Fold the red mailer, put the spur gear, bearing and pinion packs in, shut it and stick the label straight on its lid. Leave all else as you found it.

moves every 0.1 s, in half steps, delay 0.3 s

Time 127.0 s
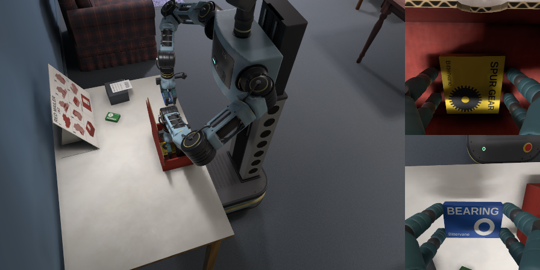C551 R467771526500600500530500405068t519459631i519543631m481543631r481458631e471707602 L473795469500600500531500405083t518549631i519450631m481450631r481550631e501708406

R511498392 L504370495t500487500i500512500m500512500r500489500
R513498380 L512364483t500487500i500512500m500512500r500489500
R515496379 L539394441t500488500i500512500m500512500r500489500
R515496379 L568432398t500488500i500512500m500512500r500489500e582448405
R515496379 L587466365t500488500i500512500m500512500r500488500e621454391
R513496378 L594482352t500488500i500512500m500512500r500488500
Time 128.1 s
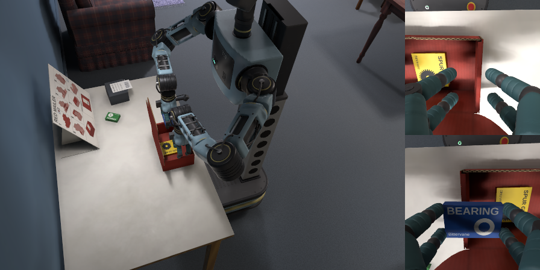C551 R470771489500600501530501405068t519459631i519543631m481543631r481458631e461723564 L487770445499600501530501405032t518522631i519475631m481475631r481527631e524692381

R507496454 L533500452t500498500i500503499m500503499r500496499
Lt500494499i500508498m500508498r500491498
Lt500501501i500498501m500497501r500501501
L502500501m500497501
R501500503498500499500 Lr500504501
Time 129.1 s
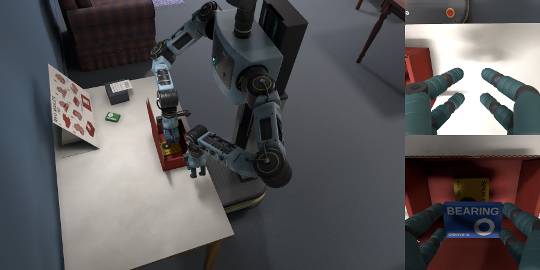C551 R472771469500600500530500405068t519459631i519543631m481543631r481458631e462724544 L500770423500600501531501405021t518518631i519481631m481481631r481518631e553688375

L501498504
hold
hold
hold
hold
R501530503
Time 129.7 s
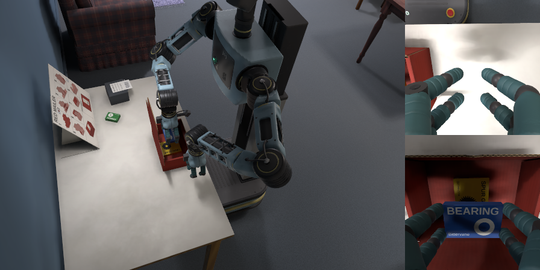C551 R472771469500600500530500405068t519459631i519543631m481543631r481458631e462724544 L500770423500600500531500405021t518519631i519481631m481481631r481519631e553688375

R501564503
R501590504
R503598505
R503584503
R503566503t500508500i500487499m500487499r500512499
R501538503t500503500i500496500m500496500r500504500
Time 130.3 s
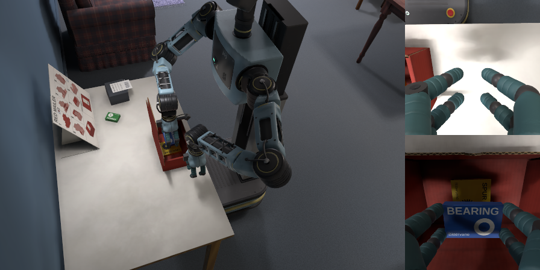C551 R472777469500600500530500405068t519459631i519543631m481543631r481458631e464726545 L500770423500600500531500405021t518519631i519481631m481481631r481519631e553688375

Rt500499500i500501500m500501500r500499500
Rt500497500i500503500m500503500r500497500
Rt500495500i500505500m500505500r500495500
Rt500492500i500507500m500507500r500493500
Rt500494500i500504500m500504500r500495500
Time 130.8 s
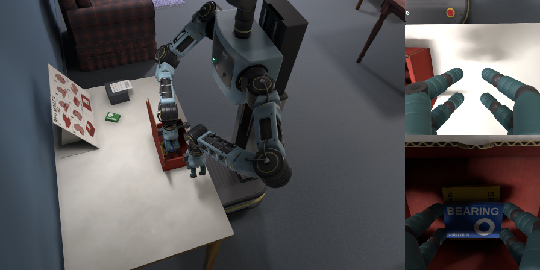C551 R472791469500600500530500405070t519458631i519544631m481544631r481457631e466729545 L500770423500600500531500405021t518519631i519481631m481481631r481519631e553688375

Rt500497500i500501500
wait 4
R501500503
hold
hold
R501454503
R500410506t500507500i500495500m500494500r500505500e474474502
R498378525500502500500t500502500i500498500m500498500r500502500
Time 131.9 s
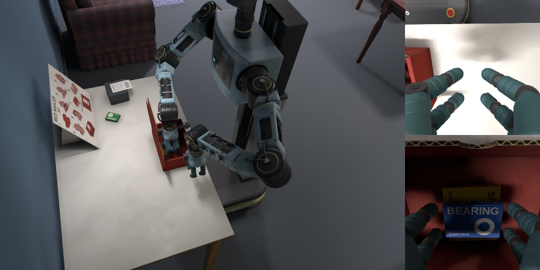C551 R472791469500600500530500405083t519450631i519550631m481549631r481450631e467729545 L500770423500600500531500405021t518519631i519481631m481481631r481519631e553688375

R494376551502504501500t500506500i500492500m500492500r500508500
R487396601501510503500t500505500i500496500m500495500r500504500 L499498502
R477420644501514504500i500496500r500504500
R469440669501516504500t500505500i500496500m500495500r500504500
R465450669503518505500t500504500i500495500r500505500
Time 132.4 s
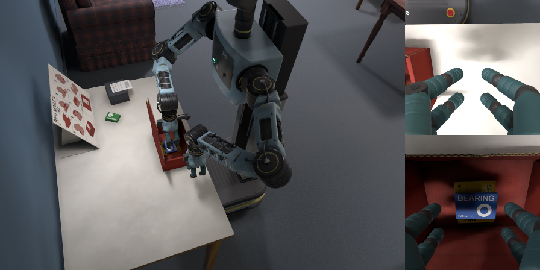C551 R472776472500600499530500405076t519454631i519546631m481546631r481453631e462725548 L500770423500600501531501405021t518519631i519481631m481481631r481519631e553688375

R459454653503518505500
R455456635503518505500t500505500i500494500m500493500r500506500
R449460616503518505500t500501500i500499500m500499500r500501500
R442466599503520503500r500501500
R434472579503520505500t500498500i500501500
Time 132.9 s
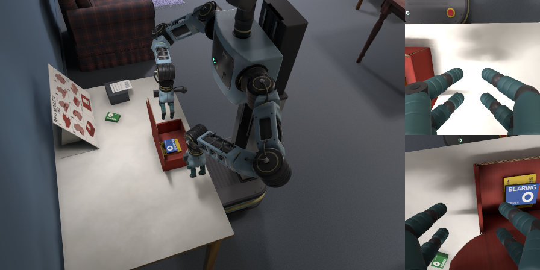C551 R466763500497600499520499402062t519461631i519540631m481539631r481460631e461719576 L500770423500600500531501405021t518519631i519481631m481481631r481519631e553688375

R427478562501520504500
R420488545501518504500
R413498532501518504500
R406510517501518504500
R399522506502518507500
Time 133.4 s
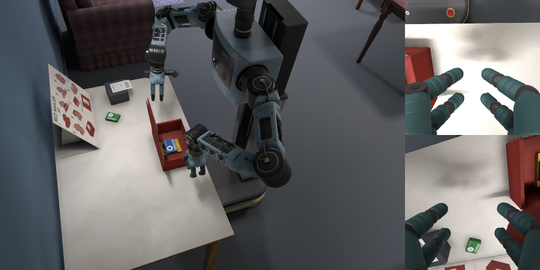C551 R456757518494600500508500400059t519462631i519538631m481538631r481462631e465709595 L500770423500600500531500405021t518519631i519481631m481481631r481519631e553688375

R391536493500518506500
R381550484499518508500
R372570474499518508500e470524433
R364586465499518508500
R354608458499518508500
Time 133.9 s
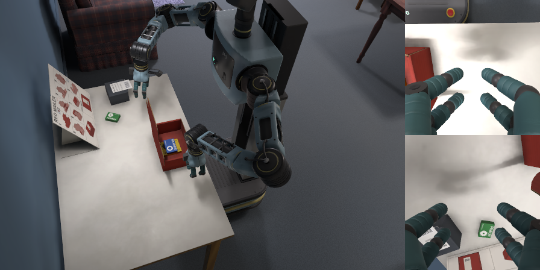C551 R435759522491600501494501400060t519462631i519538631m481538631r481462631e464708594 L500770423500600500531500405021t518519631i519481631m481481631r481519631e553688375

R355616454499518508500
R393592466
R439554480
hold
hold
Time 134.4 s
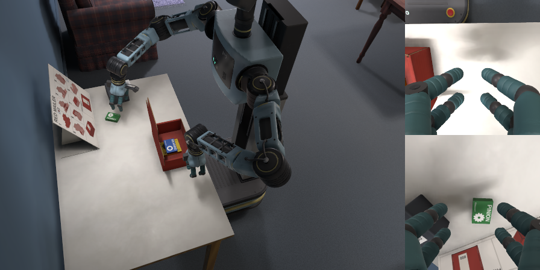C551 R408776516489599502482500402060t519462631i519538631m481538631r481462631e458714576 L500770423500600500531500405021t518519631i519481631m481481631r481519631e552687375

hold
hold
R500520500t500499500i500501500m500501500r500499500
R498538499500502500500
R498550499
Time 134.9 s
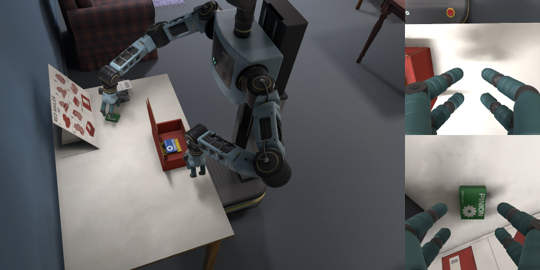C551 R400783513487599503479500402060t519462631i519538631m481538631r481462631e457715569 L500770423500600500531500405021t518519631i519481631m481481631r481519631e553687375

R500548500
R500544500
R502540501
R501528503
hold
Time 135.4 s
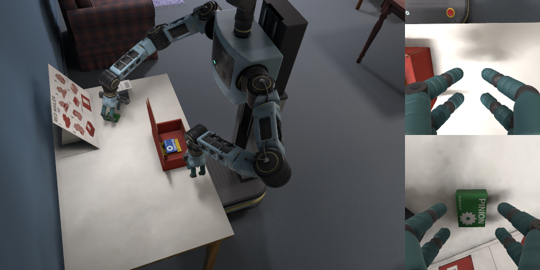C551 R399789513487599503478500402061t519461631i519539631m481539631r481462631e457718566 L500770423500600500531500405021t518519631i519481631m481481631r481519631e553687375

R501506503
Rt500506500i500494500m500494500r500506500
R502500501t500512500i500488500m500488500r500512500
Rt500512500m500488500
Rt500512500i500488500m500488500r500512500
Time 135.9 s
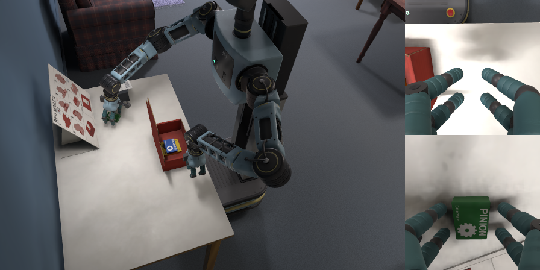C551 R399795513487599503478500402061t519461631i519539631m481539631r481462631e458719564 L500770423500600500531500405021t518519631i519481631m481481631r481519631e553687375

Rt500503500i500495499m500495499r500505499
Rt500506498i500489497m500490497r500510497
Rt500509497i500483495m500484495r500516495
Rt500510497i500483495m500483495r500517495
Rm500484496
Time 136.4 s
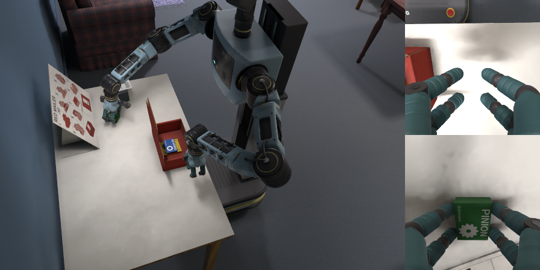C551 R399795513487599503478500402040t519472631i519529632m481529632r481472632e458719564 L500770423500600500531500405021t518519631i519481631m481481631r481519631e553687375

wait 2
R503468503
R511438506500498500500
R547422522499494502500
R590428541500490500500e519478608
R627442555500486500500
R647454558501482498500
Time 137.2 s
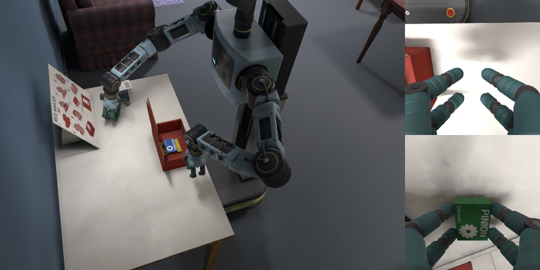C551 R400790513487599503479500402038t519473630i519528631m481527631r481473631e458718566 L500770423500600500531500405021t518519631i519481631m481481631r481519631e553687375

R652464549501482498500
R650470537501480498500
R643474520501480498500
R635476507501480498500
R624480489501480496500
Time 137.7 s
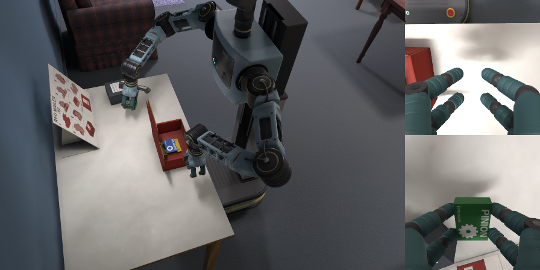C551 R424780522485599501489499401038t519473630i519528631m481527631r481473631e464714588 L500770423500600500531500405021t518519631i519481631m481481631r481519631e553688375

R614482475501480498500
R604484459501480498500
R597486444501480498500
R587486428501482498500
R580486413501482498500e475546418
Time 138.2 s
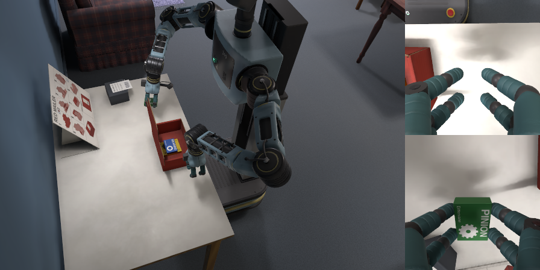C551 R449775522485599500502500400038t519473630i519528631m481527631r481473631e470712597 L500770423500600500531500405021t518519631i519481631m481481631r481519631e552688375

R568488396500480500500
R559488380500480500500
R549490365500480500500
R542488349498480499500
R532488334498480499500
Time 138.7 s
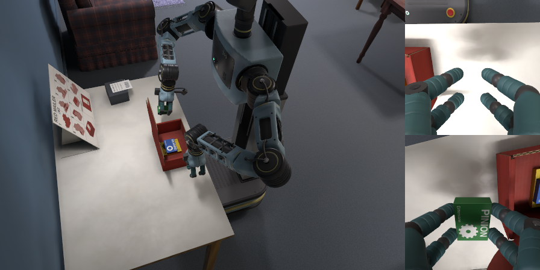C551 R464773508486599498514500401038t519473630i519528631m481527631r481473631e467720585 L500770423500600500531500405021t518519631i519481631m481481631r481519631e552688375

R525488331498482499500
R517490373498486499500
R510492427
hold
hold
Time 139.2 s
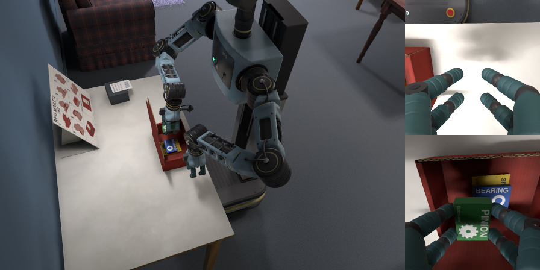C551 R471771475487599497528501404038t519473630i519528631m481527631r481473631e464727554 L500770423500600500531500405021t518519631i519481631m481481631r481519631e552688375

hold
hold
hold
hold
R501524503
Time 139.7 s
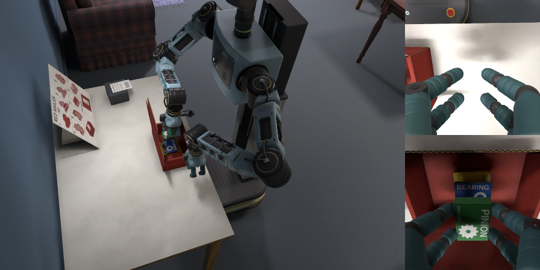C551 R472771469487599496530500405038t519473630i519528631m481527631r481473631e464727545 L500770423500600500531500405021t518519631i519481631m481481631r481519631e552688375

R501552503
R501574503
R501578503
R501570503
R501556503t500507498i500488497m500488497r500512497
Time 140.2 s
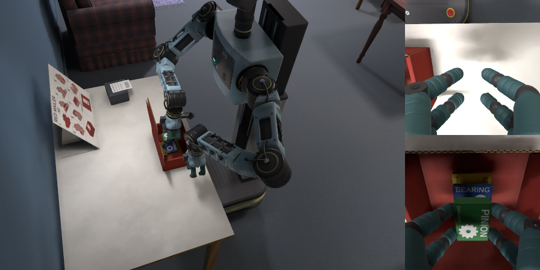C551 R472775469487599496530500405038t519473630i519528631m481527631r481473631e465728546 L500770423500600500531500405021t518519631i519481631m481481631r481519631e552688375

R501536503499500502500t500502499i500496499m500496499r500504499
Rt500499500i500501500m500501500r500499500
Rt500497500i500503500m500503500r500497500
Rt500495500i500505500m500505500r500495500
Rt500494500i500505500m500505500r500495500
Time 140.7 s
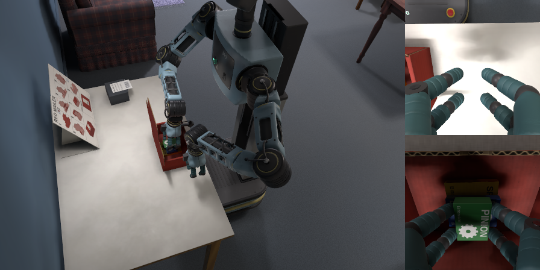C551 R472787469487599496530500405039t519472630i519528631m481528631r481472631e468731547 L500770423500600500531500405021t518519631i519481631m481481631r481519631e552688375

Rt500496500
Rt500498501i500502500
hold
hold
R500456500
R500414500t500506500i500494500m500494500r500506500
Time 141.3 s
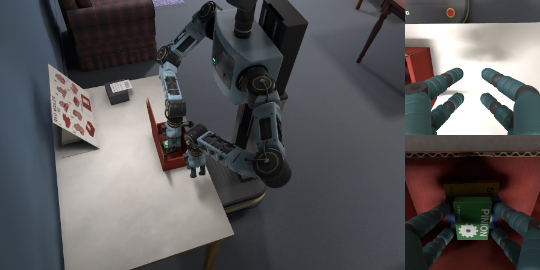C551 R472788469486599496530500405051t519466631i519534631m481534631r481466631e468731547 L500770423500600500531500405021t518519631i519481631m481481631r481519631e552688375

R500378500t500512500i500488500m500488500r500512500e470468488
R501372503t500512500i500488500r500512500
R501402503t500505500i500495500m500495500r500505500
Rt500505499i500493499m500493499r500507499
R503476503t500504500i500496500m500496500r500504500
Rt500504499i500495499m500496499r500505499
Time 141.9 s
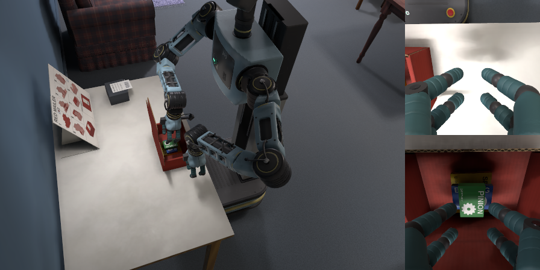C551 R472773469486599496530500405034t519475631i519525631m481525631r481475631e464727546 L500770423500600500531501405021t518519631i519481631m481481631r481519631e552688375

Rt500507498i500490497m500490497r500510497
Rt500502500i500498500m500498500r500502500
Rt500499501i500502501m500502501r500498501 B499500500
Ri500504502m500503502r500496502 B491503500
R501500503m500502501 B478507501
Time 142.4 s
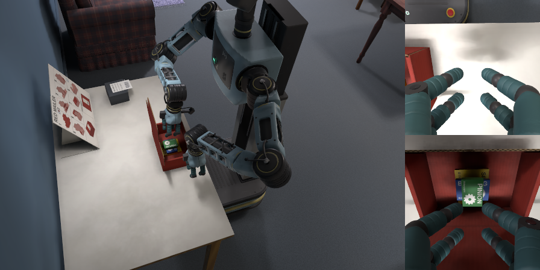C551 R472766469486599496530500405020t519482630i519518630m481519630r481482630e463725544 L500770423500600500531500405021t518519631i519481631m481481631r481519631e552688375

B462511501
B451513502
B447515502
B449514502
B457512501
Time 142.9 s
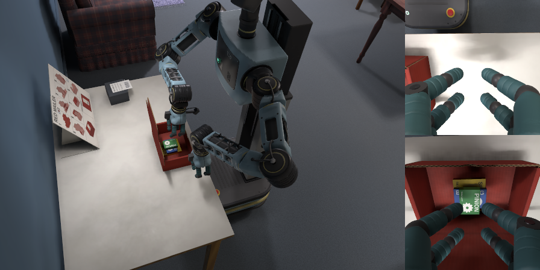C551 R480766469487599496530500405022t519481631i519519631m481519631r481481631e471725544 L507770423500600500531500405021t518519631i519481631m481481631r481519631e562688375

B470508501
B486504500
hold
hold
hold
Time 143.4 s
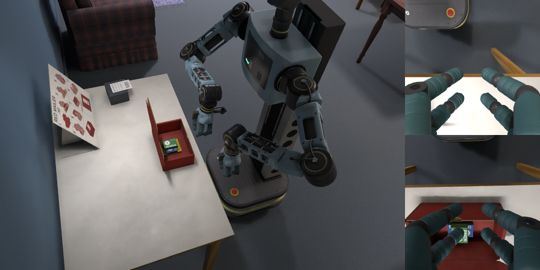C551 R506765470486599496531501405022t519481631i519519631m481519631r481481631e496725546 L534770424499600500531501405021t518519631i519481631m481481631r481519631e586688377

hold
hold
hold
hold
hold
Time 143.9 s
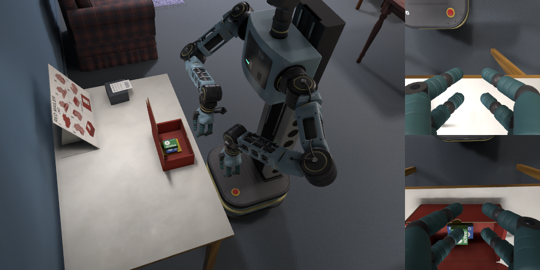C551 R506766470486599496531500405022t519481631i519519631m481519631r481481631e496725546 L534770424500600500531500405021t518519631i519481631m481481631r481519631e587688377

R467486523492476504500 L467480504513480492500t500498500i500502500m500502500r500498500
R433470543485452506500 L434462507529462484500t500494498i500507498m500507498r500493498
R401458561480432508500 L405444512541444478500t500497499i500502499m500502499r500498499
R385452571478422509500 L390438518546438476500t500494498i500508498m500508498r500492498
R379450575477420511500 L389434517548436476500t500499500i500501500m500501500r500499500
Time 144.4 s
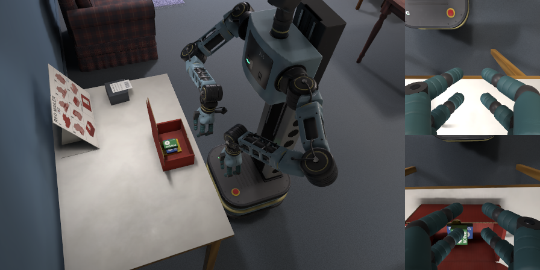C551 R506765471486599495533500406022t519481631i519519631m481519631r481481631e496725547 L533770424501600502533501406021t518518631i519481631m481481631r481519631e587688377

R375446576477420513500 L391434516548436476500t500496499i500506498m500506498r500494498
R374446578477420513500 L392434514550436477500t500503501i500497501m500497501r500503501
R372448577477420511500 L393436516550436477500i500498502m500497502r500503502
R373450575477420511500 L391438516548436476500t500503501e442506516
R376454572477420511500 L394438514548436476500e444504517
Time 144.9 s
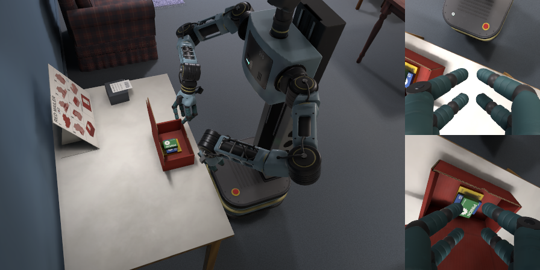C551 R484757483489596474574491434022t519481631i519519631m481519631r481481631e490715573 L514758427510594533568517429009t518513630i519487629m481488629r481512629e575687377

R383458566475420512500 L394438514548436476500
R390464557475420512500 L394440513548434476500
R397468547475420512500 L396440515548434476500
R409474539477422511500 L396440515549434474500
R439484524482442509500 L397440516549436474500
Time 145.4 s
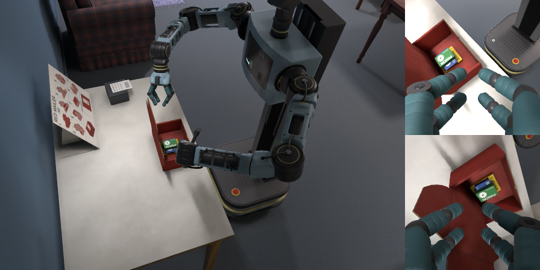C551 R460748497502590457598490483022t519481631i519519631m481519631r481481631e492705589 L492746431503576564594520472014t518515631i519485631m481484631r481515631e564688380

L403444513546438476500
L431458510533454484500
L462476506520474492500
hold
hold
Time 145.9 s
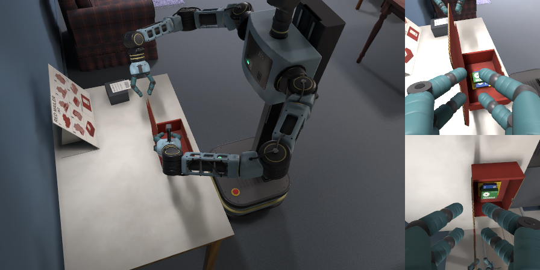C551 R444743504519584449596497529022t519481631i519519631m481519631r481481631e489704584 L470734434482553583598504519014t518515631i519485631m481484631r481516631e556691384

hold
hold
hold
hold
L504500501
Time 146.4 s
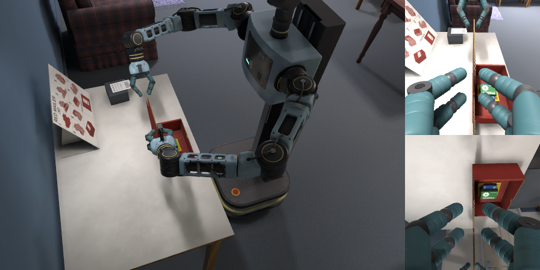C551 R443743504519584448595498530022t519481631i519519631m481519631r481481631e489704584 L465731434474547585595498530014t518515631i519485631m481484631r481516631e555692385

hold
L504500501
L504498501
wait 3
R507514492500502500500 L503508516500498500500
R515530482 L502516530
R518544472 L498524544
R517548468500502500500 L492524548
R515550467 L489526551
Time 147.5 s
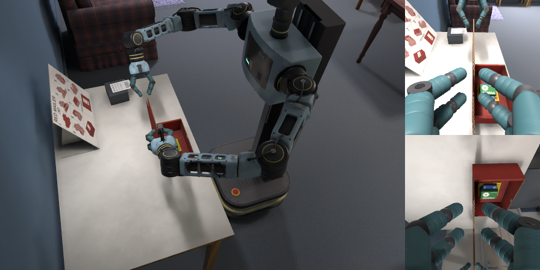C551 R443743503518584448595498530022t519481631i519519631m481519631r481481631e489704584 L465731435474547584595498530014t518515631i519485631m481484631r481516631e555692385

R515550469 L488524547
R510536478 L492518535
R506520487
hold
Rt500506500i500495500m500495500r500505500
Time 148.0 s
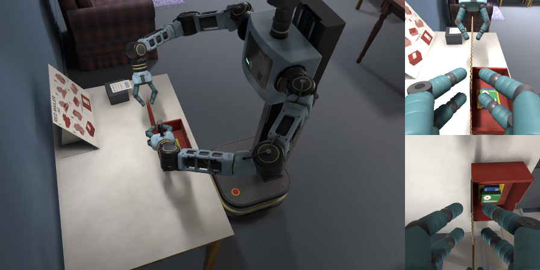C551 R446753497518584448596497529022t519481631i519519631m481519631r481481631e490708581 L464736444474547584595498531014t518515631i519485631m481484631r481516631e553695387

hold
Rt500506500i500494500r500505500
Rt500506500i500494500m500495500r500506500
Rt500506500i500494500m500495500r500505500
Rt500506500i500494500r500505500
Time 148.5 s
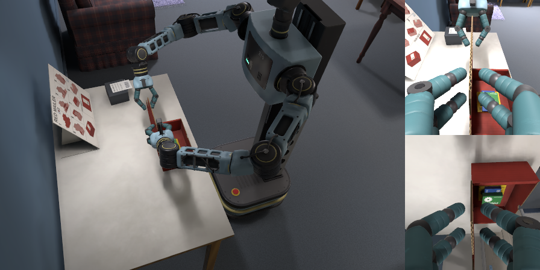C551 R447755496518584448596497529015t519485631i519517631m481516631r481483631e490709580 L463737446474547584595498531014t518515631i519485631m481484631r481516631e552695387

Rt500506500i500494500m500495500r500506500
Ri500494500m500495500r500505500
Rt500501499i500499499m500495500r500506499
Rt500505498i500494497m500495498r500505498
Rt500511494i500485492m500488493r500512493
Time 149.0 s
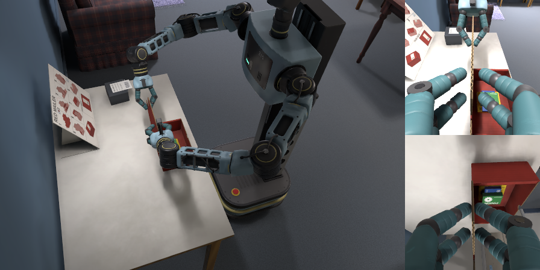C551 R447755496518584448596497529000t519492632i519509632m481510631r481490631e490709580 L463737446474547584595498531014t518515631i519485631m481484631r481516631e552695387

Rt500516492i500478488m500480489r500519489
Rt500516491i500477487m500479488r500520488
Rt500515492r500519489
hold
Ri500477487
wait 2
L504498501491498526500
L506500502483500551500
L513500505475500574500
L521502505472500581500
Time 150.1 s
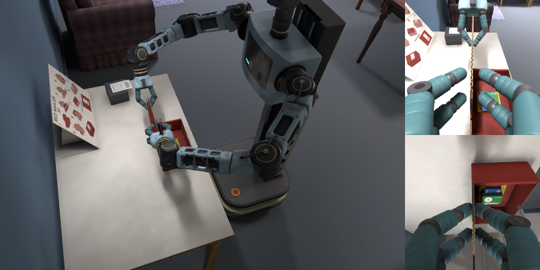C551 R447756496518584448596497529000t519495631i519508631m481508631r481495630e490709580 L463737446474547584595498531014t518515631i519485631m481484631r481516631e552695387

L529504508473500586500
L533506509473500586500
L532510511473500586500i500501499
L530514510473500586500
L528520512471500585500i500504498r500498499
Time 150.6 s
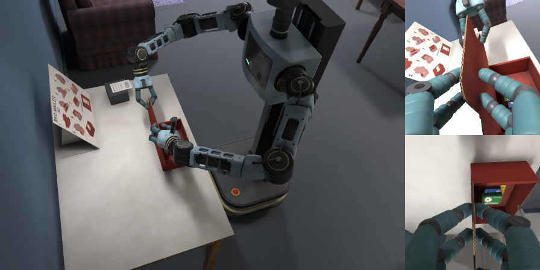C551 R447756496518584448596497529000t519495631i519507631m481508631r481495630e490709580 L465738447454543577586542528015t518515631i519484632m481484631r481516631e563699383

Rm500479488r500517490 L524524510471500585500i500507497
L522526510471500585500i500509497r500497499
L519530506473500586500i500511497
L514534503473500586500i500512497r500497500e555634605
L511536499473498586500i500513497e542628620
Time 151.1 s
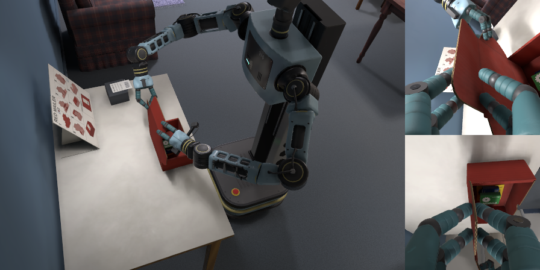C551 R447756496518584448596498529000t519495631i519507631m481508631r481495630e490709580 L470740449434524571548587515021t518515631i519478633m481484631r481517631e576711384

L509540499473498586500i500514496r500497500e523612626
L505540498473498586500i500515496e500590618
L501540498473498586500i500516495e474568607
L498534499476498576500i500516495e461552596
L500518500490498535500i500515495r500500499e483530557
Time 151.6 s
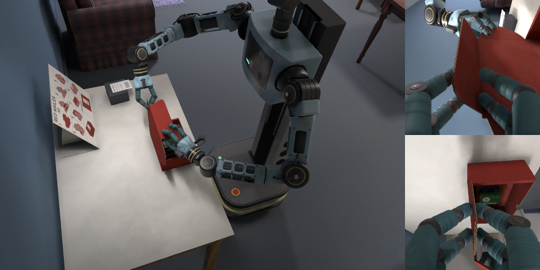C551 R447755496518584448596498529000t519495631i519507631m481508631r481495630e490709580 L472744450429496570492600497019t518515631i519480632m481484631r481515631e586734401

L504496501506500483500i500513495r500501500e511504506
L506480502519500443500
L506470500526500424500
L503468499528500417500i500507496e513434399
L500468500529500415500i500505497e493414385
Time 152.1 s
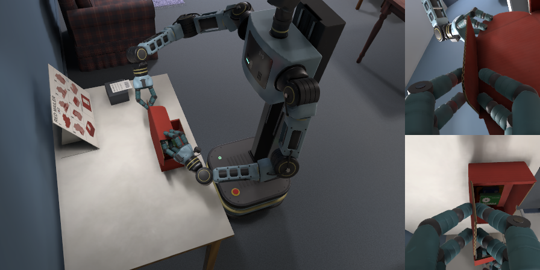C551 R447756496518584448596497529000t519495631i519508631m481508631r481495630e490709580 L472749449432479571457589485011t518515631i519488631m481484631r481514631e584744416

L496470499530500413500i500503498e472398385
L494474498530500413500i500501499e458390395
L495478496530500413500i500499500e447390412
L496480492528498417500i500498501e447396431
L505480479525498428500i500497502
